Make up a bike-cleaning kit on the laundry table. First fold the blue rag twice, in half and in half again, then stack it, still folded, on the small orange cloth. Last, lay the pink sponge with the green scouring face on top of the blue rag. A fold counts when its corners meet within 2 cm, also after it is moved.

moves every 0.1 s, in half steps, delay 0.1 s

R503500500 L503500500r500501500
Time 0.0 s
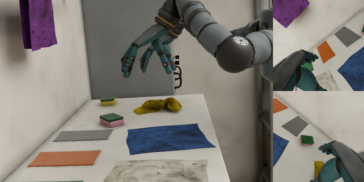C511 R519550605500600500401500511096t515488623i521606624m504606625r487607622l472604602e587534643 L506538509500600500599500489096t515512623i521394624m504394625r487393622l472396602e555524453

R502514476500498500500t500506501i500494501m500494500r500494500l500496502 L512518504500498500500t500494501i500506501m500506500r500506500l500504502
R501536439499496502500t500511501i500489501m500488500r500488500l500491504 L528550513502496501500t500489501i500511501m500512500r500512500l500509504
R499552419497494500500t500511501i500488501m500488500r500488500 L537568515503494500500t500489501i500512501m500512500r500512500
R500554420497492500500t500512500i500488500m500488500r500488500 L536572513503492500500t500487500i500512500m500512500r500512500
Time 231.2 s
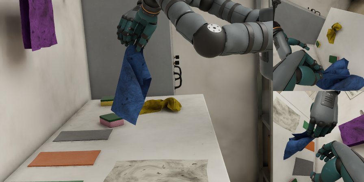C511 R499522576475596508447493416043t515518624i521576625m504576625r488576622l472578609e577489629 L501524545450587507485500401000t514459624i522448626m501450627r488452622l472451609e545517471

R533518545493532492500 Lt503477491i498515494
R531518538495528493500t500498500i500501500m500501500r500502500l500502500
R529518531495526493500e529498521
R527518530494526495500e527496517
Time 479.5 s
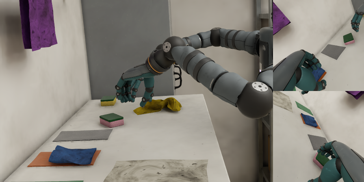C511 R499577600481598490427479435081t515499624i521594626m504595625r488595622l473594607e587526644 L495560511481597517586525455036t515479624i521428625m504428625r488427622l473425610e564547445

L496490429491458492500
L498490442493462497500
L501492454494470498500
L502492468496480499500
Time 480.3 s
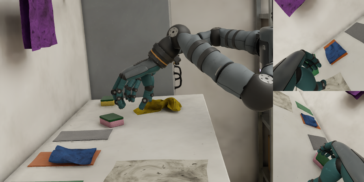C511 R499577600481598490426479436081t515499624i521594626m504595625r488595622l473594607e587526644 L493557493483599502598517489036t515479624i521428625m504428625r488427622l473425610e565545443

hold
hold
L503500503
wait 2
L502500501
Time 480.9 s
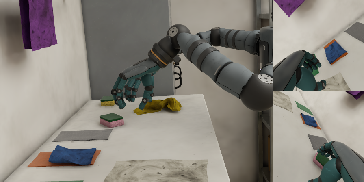C511 R499577600481598490427479435081t515499624i521594626m504595625r488595622l473594607e587526644 L493557493483599502598517489036t515479624i521428625m504428625r488427622l473425610e565545443

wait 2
R468502492506508502500i500501500
R435506485513516503500
R420506481515518504500 L501500498
R420504481515518504500
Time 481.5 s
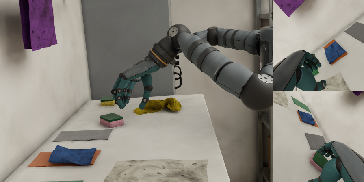C511 R492578599480598496423481439081t515499624i521595626m504595625r488595622l473594607e581524640 L493557493483599502598517489036t515479624i521428625m504428625r488427622l473425610e565545444

R423506484516518503500e430490428
R429506486513518503500e437496426
R456500490507512503500
hold
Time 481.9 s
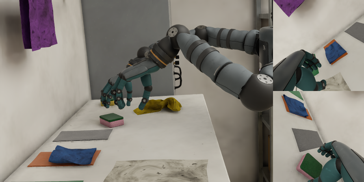C511 R473580596479597510415486449081t515499624i521595626m504595625r488595622l473594607e565522624 L493557493483599502598517489036t515479624i521428625m504428625r488427622l473425610e565545444

hold
R504498501502500501500
hold
hold
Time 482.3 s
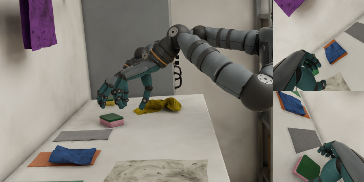C511 R473580596478597511415487449081t515499624i521595626m504595625r488595622l473594607e565522624 L493557493483599502598517489036t515479624i521428625m504428625r488427622l473425610e565545444

R501528508t500499500i500501500m500501500r500501500l500503499
R499554514499500502500t500501500i500499500m500499500r500499500l500502499
R497556513t500501500m500499500r500499500
R495544509t500501500m500499500r500499500
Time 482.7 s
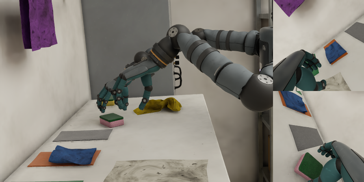C511 R472587598478597511415486449081t515499624i521595626m504595625r488595622l473596607e564528624 L493557493483599502598517489036t515479624i521428625m504428625r488427622l473425610e565545444

R496534505
R497526503
R500514500l500499500
hold
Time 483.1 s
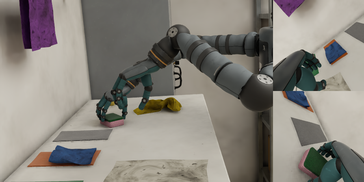C511 R470594599478597511415486449080t515499624i521594626m504594625r488595622l472596606e563532622 L493557493483599502598517489036t515479624i521428625m504428625r488427622l473425610e565545444

Rl500499501
Rt500503500i500499500m500497500r500497500l500491503
Rt500509500i500493500m500492500r500492500l500488503
Rt500513500i500490500m500488500r500488500l500490502
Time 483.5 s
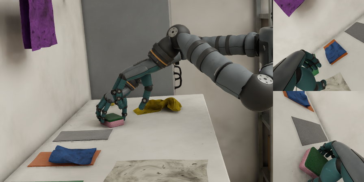C511 R470595599478597511415486449077t515501624i521594626m504593625r488593622l472590608e563533622 L493557493483599502598517489036t515479624i521428625m504428625r488427622l473425610e565545444

Ri500490500m500490500r500490500l500496500
Rt500504500i500497500m500495500r500495500
Rt500504500i500497500m500497500r500497500
Rt500502500i500500499m500499500r500496500l500498500
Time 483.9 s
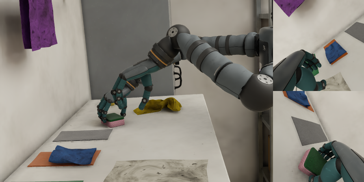C511 R470595599478597511415486449059t516510624i521584626m504583626r488582622l472583609e563533622 L493557493483599502598517489036t515479624i521428625m504428625r488427622l473425610e565545444

Rt500506500i500497500m500498500
Rt500511499i500495499m500496499r500496500l500497500
Rt500513499i500494500
Rt500512499i500494500m500495499r500496500l500498500
Ri500494500m500495500r500495500l500497500
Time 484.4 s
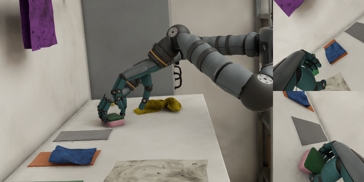C511 R470595599478597511415486449050t516515624i521581625m504581625r488580622l472580609e563533622 L493557493483599502598517489036t515479624i521428625m504428625r488427622l473425610e565545444

Rt500506500i500496500r500495500l500496500
Rt500504500r500495500
Rt499503500l500497500
Ri500498500
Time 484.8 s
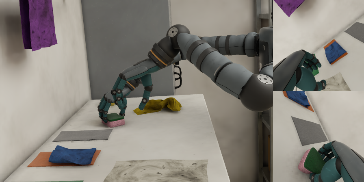C511 R470595599478597511415486449049t516515625i521580625m504578625r487576622l472576609e563533622 L493557493483599502598517489036t515479624i521428625m504428625r488427622l473425610e565545444

Rt499503500
Rt499503500i500499500
R507498501
Rt500503500
hold
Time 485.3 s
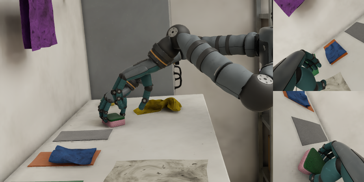C511 R470595599478597511415486449051t515513625i521580626m504578625r487575622l472575609e563532622 L493557493483599502598517489036t515479624i521428625m504428625r488427622l473425610e565545444

hold
R510472498
R513444493m500499500e506462505
R520430485500504500500t499504499e507446503
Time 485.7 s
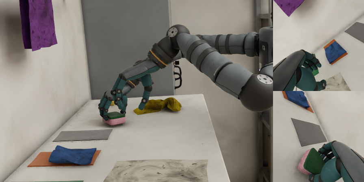C511 R471591598478597511415486449052t516512625i521580626m504578625r487575622l472575609e564531623 L493557493483599502598517489036t515479624i521428625m504428625r488427622l473425610e565545444

R526432472500506500500e508442499
R530442447500512500500
R534458427500522500500e498436468
R536476421500530500500e491462464
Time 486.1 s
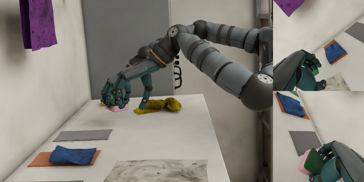C511 R477576588479597513410486458053t516512624i521580626m504578625r487575622l472575609e566513621 L493557493483599502598517489036t515479624i521428625m504428625r488427622l473425610e565545444

R535492422498534499500e483486463
R532498426498540499500e474502456
R532500426500544500500
R533500424499542502500
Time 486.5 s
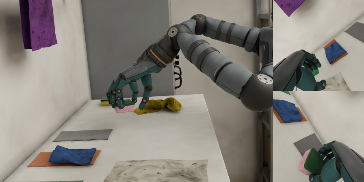C511 R484576571484597519402486485053t516512624i521580626m504578625r487575622l472575609e562510611 L493557493483599502598517489036t515479624i521428625m504428625r488427622l473425610e565545444

R533500424499538502500
R536518424500530500500e471524428
R536542424498524499500e472538426
R524552448498514499500e480536442
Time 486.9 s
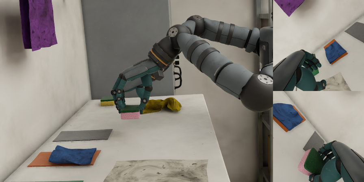C511 R491580553488597522401486509053t516512624i521580626m504578625r487575622l472575609e556513595 L493557493483599502598517489036t515479624i521428625m504428625r488427622l473425610e565545444

R513550477500506500500e486540473
R506544499e488546496
R502540507e493538502
R497534513e496530505
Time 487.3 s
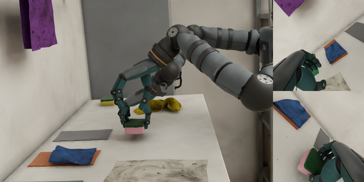C511 R493590550489597522402486512053t516512624i521580626m504578625r487575622l472575609e553521592 L493557493483599502598517489036t515479624i521428625m504428625r488427622l473425610e565545444

R495526516
R497516513
hold
hold
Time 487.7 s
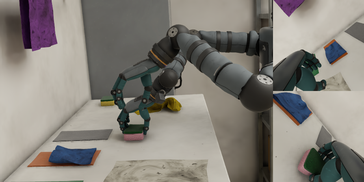C511 R491594552489597522402486512053t516512624i521580626m504578625r487575622l472575609e553524593 L493557493483599502598517489036t515479624i521428625m504428625r488427622l473425610e565545444

hold
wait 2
R500498503
hold
hold
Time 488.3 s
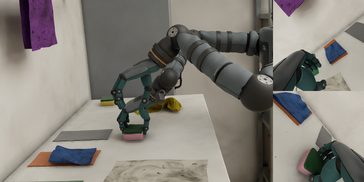C511 R491594552489597522402486512053t516512624i521580626m504578625r487575622l472575609e553524593 L493557493483599502598517489036t515479624i521428625m504428625r488427622l473425610e565545444

Ri500499500 Lt500502500i500497500m500498500r500498500l499497500
Rt499501500i500502500m500502500r500502500l500504500 Lt500508500i500492500m500492500r500492500l499492500
Rt499493501i500509501m500510501r500512501l500514500 Lt500513500i500486500m500487500r500487500l500487500
Rt499487500i500515500m500517500r500520500l500518498 Lt500517500i500483500m500483500r500484500l500484498
Rt500487500i500514500m500516500r500518499l500517496 Lt500517500i500483500m500483500r500483500l500486496
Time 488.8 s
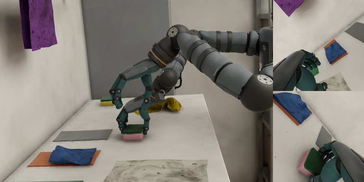C511 R491594552489597522402486512068t515505625i521588626m504587626r487586623l472588609e553524593 L493557493483599502598517489061t515491624i521415625m504415625r488415622l472412609e565545444

Rm500510499r500512498 Li500489500
Ri500503499r500505499l500505498
hold
Rt500501500m500499500r500498500l500491503
R505482497t500507500i500495500m500493500r500491500l500486503
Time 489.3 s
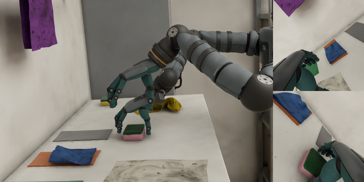C511 R491594552489597522402486512086t515496624i521597625m504597625r487598621l472597606e553524593 L493557493483599502598517489084t515503624i521404625m504404625r488403622l473406608e565545444

R507462488t500512500i500489500m500488500r500487500
R509452489t500511500i500487500m500488500r500487500
R509454495t500510500i500489500m500490500r500495500
R508456509t500504500i500498500m500499500r500496500
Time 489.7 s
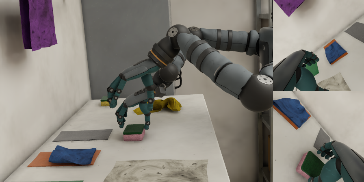C511 R492586550489597522402486512063t515507625i521585625m504585625r487584621l472583609e554520593 L493557493483599502598517489084t515503624i521404625m504404625r488403622l473406608e565545444

R510458523497498500500t500499500i500499500m500499500r500499500e510472526 L503498505
R511458550493496499500t500502500i500498500m500498500r500498500e519470556 L504498539
R515458577490494500500t500503500m500497500e530474586 L504500583
R516460601486494499500t499500500i500499500m500499500e544482605 L503498608
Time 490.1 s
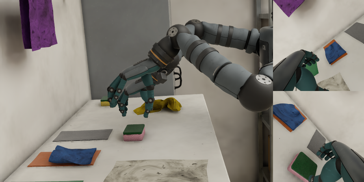C511 R494577557488597519401486510057t515510625i521582625m504583625r487582621l472583609e559513606 L493557498483599502598517489084t515503624i521404625m504404625r488403622l473406608e560545449

R516460616486494499500t500501500i500499500m500499500e557490613 L503498608
R518462623486492499500t500501500e571500612 L506498597
R520466624487492497500e579510603 L506500588502500501500
R520472622488494498500e578514584 L506502582
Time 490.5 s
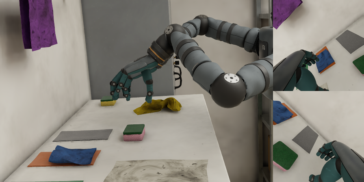C511 R497569583488599507401488506054t515512625i521581625m504581625r487582621l472583609e575512631 L494557521483599502598517489084t515503624i521404625m504404625r488403622l473406608e549545464

R517476612490496500500 L504506578
R514482597494496498500 L503518572
R513486580t500498500i500502500m500502500r500501500l500502500 L503532569
R511492566500500500500t500493500i500508500m500507500r500507500l500507500 L502550564
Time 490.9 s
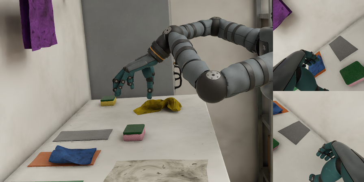C511 R501564606489599500401489503053t515513625i521581625m504581625r487582621l472583609e589516643 L494560539483598502598517489084t515503624i521404625m504404625r488403622l473406608e545547478

R510494557500500500500t500487500i500513500m500513500r500512500l500512498 L502562558
R511494550t500486500i500514500m500514500r500514500l500512497 L503570554
R511494547 L504574549
R510496542 L503552531
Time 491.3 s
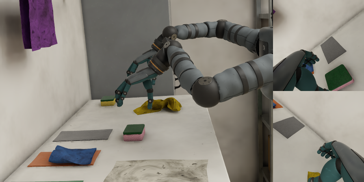C511 R503563619489599500401489503080t515499625i521595625m504595626r487595622l472596607e595519647 L494575552483599502598517489084t515503624i521404625m504404625r488403622l473406608e545554487

R508498535
R506498521 L503502497
hold
hold
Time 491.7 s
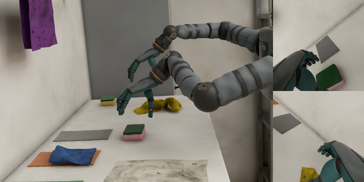C511 R504563626489599500401489503085t515497625i521597625m504597625r487597621l472597606e597520648 L495579555483598502598518489084t515503624i521404625m504404625r488403622l473406608e545555488

hold
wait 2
L503498497
R502498494 L501498496
R501498493
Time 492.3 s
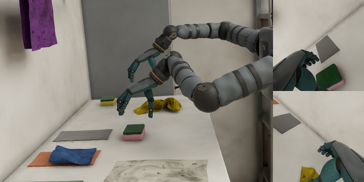C511 R504563626490599500401490503085t515497625i521597625m504597625r487597621l472597606e597520648 L495579555483598502598517489084t515503624i521404625m504404625r488403622l473406608e545555488

hold
L503498497
hold
L503506497t500497500i500501500m500501500r500502500l499498499
L498530499t500498500i500502500m500502500e504508498
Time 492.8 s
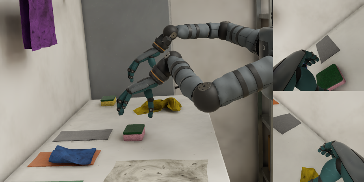C511 R504563625490599500401490503085t515497625i521597625m504597625r487597621l472597606e597520648 L494580555483598502598518489083t515502624i521404625m504404625r488403622l473407608e545556487

L494554498t500497500i500503500m500503500l499499500e507516498
L493554497t500494501i500503501r500502500
L496544499t500499500i500501500
L496534499
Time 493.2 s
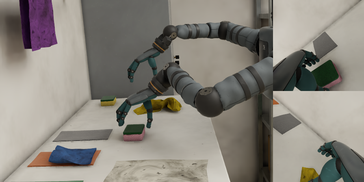C511 R504563625490599500401490503085t515497625i521597625m504597625r487597621l472597606e597520648 L493591555483598502598517489075t515497625i521407626m504406625r488406622l472406608e547559487

L498526499
L500514497
hold
hold
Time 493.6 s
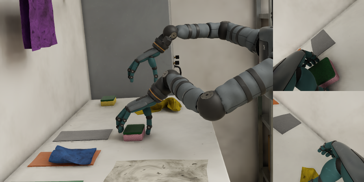C511 R504563625490599500401490503085t515497625i521597625m504597625r487597621l472597606e597520648 L492595555483598502598517489077t515499624i521407625m504407625r488406622l472406607e548561487

Lt500496500i500504500m500504500r500503500l500503501
Lt500490500i500509500m500509500r500508500l501508502
Lt500487500i500512500m500512500r500511500l500511501
Lt500497500i500501500m500501500r500507500l500505501
Lt500493500i500503500m500501500r500506500l500504500
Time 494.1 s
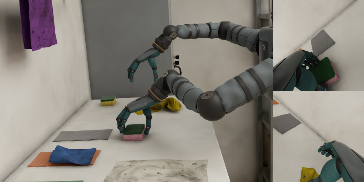C511 R504563625490599500401490503085t515497625i521597625m504597625r487597621l472597606e597520648 L492595555483598502598517489060t515491624i521416625m504416625r488415622l473416609e548561487

Lt500488500i500505500m500502500r500505500l500502500
Lt500486499i500508500m500505500
Ll500502500
Lt500490499i500507500m500505500r500505500l500503500
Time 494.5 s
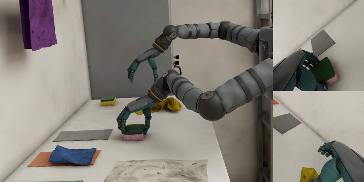C511 R504563625490599500401490503085t515497625i521597625m504597625r487597621l472597606e597520648 L492594555483598502598518489052t516485624i521418625m504416625r488418622l473418609e548561487

Lt500490499i500507500m500505500r500506500l500504500
Lt500490499i500507499m500505499
Lt500491499m500504499r500505499l500503500
L507482498t500494499r500505499l500503500
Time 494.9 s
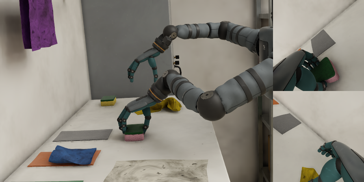C511 R504563625490599500401490503085t515497625i521597625m504597625r487597621l472597606e597520648 L492594555483598502598518489046t516482624i520422625m504420625r488422622l473422609e548561487

L514454499t499496500i500502500m500503500
L509432495499500502500t499497499r500504500l500502500
L498424490t499498500m500501501
L477424474500500503500i500501500
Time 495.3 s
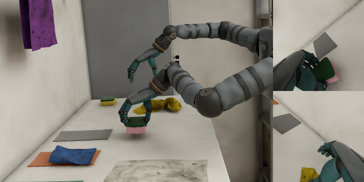C511 R504563625490599500401490503085t515497625i521597625m504597625r487597621l472597606e597520648 L493584554482598502598518489047t516484624i520422625m504422625r487424622l473425609e546556487

L455426453502500504500t499497500e488454477
L441446439501500506500
L435474434502500510500
L433494430501500514500
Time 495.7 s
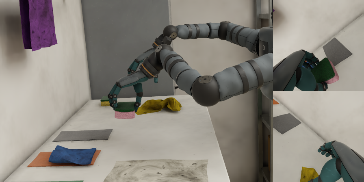C511 R504563625490599500401490503085t515497625i521597625m504597625r487597621l472597606e597520648 L482571544479598502597521489050t515486625i520422625m504421626r487425622l473425609e545549480

L431498426502500517500t500496500
L428500426502500517500
L427500428501500514500
L425508434501500514500
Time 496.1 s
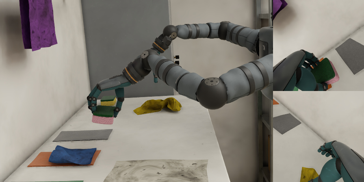C511 R504562625490599500401489503085t515497625i521597625m504597625r487597621l472597606e597520648 L466570529468595503594532489051t516487625i520422625m504421626r487425622l473425609e547550473

L421520441501500511500
L429536450502500507500
L444548465501500506500
L465556479
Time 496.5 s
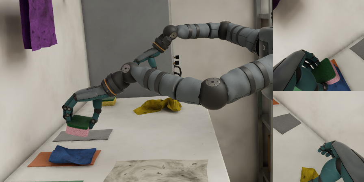C511 R504563625490599500401490503085t515497625i521597625m504597625r487597621l472597606e597520648 L449576517462592505592538489051t516488625i520421625m504421626r487425622l473425609e546551476

L486554491
L498544499
L503534500
L504520498
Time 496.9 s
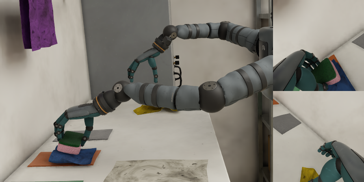C511 R504563625490599500401490503085t515497625i521597625m504597625r487597621l472597606e597520648 L445586515461592504591539489051t516488625i520422625m504421626r487425622l473425609e546553479

L506508499
hold
hold
hold
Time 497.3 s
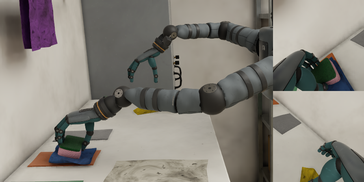C511 R504563625490599500401490503085t515497625i521597625m504597625r487597621l472597606e597520648 L445589515461592504591539489051t516488625i520421625m504421626r487425622l473425609e546555479

hold
Lt499495500i501501500
L501498498t499500500i501496500m500496500r500496500l500495500
L501496498t499508500i500489500m500489500r500487500l500487500
L503494500t499512500i500486500m500486500r500483500l500483499
Lt500511499i500488499m501488499r500484499l500485497
L504496498t500507499i500494499
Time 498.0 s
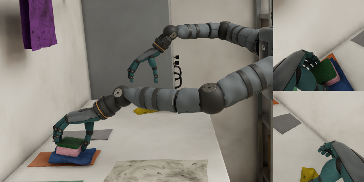C511 R504563625490599500401490503085t515497625i521597625m504597625r487597621l472597606e597520648 L444588515461592504591539489072t515497625i521409626m504410626r487411622l473410609e546554480

Li500498500m500498500r500496499
Ll500499500
Lr500501500l500501501
L504496498l500500501
